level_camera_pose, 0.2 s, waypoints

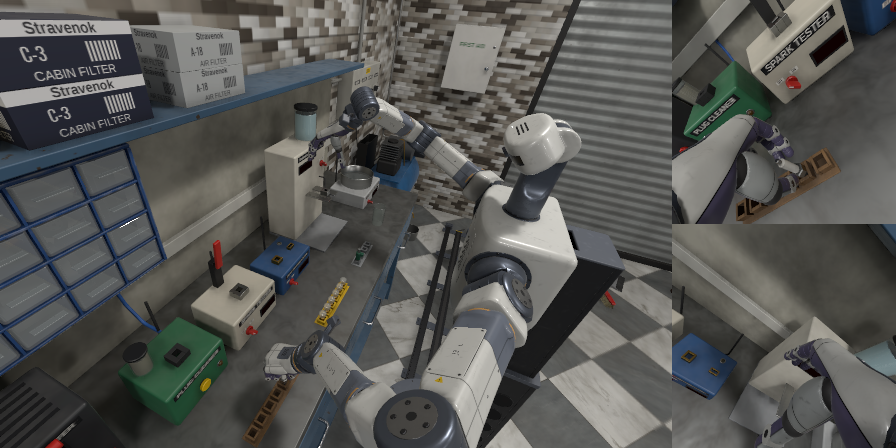R -4 408 943, 0 100 0, -91 0 41, 96, tips 15 -12 123, 21 106 124, 4 106 125, -13 107 122, -28 104 102. L -83 781 428, -4 100 1, 91 4 -42, 21, tips 15 -29 125, 24 -65 125, 7 -65 125, -10 -40 66, -21 -39 60. Camera 848, 4 57 82, 100 -7 0
R499602486500600500409500541096t500500500i500500500m500500500r500500500l500500500 L479695357496600501591504458021t500500500i500500500m500500500r500500500l500500500

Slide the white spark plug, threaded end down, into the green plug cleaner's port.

L479695357496600501591504459012t500495500i500504500m500505500l501500500
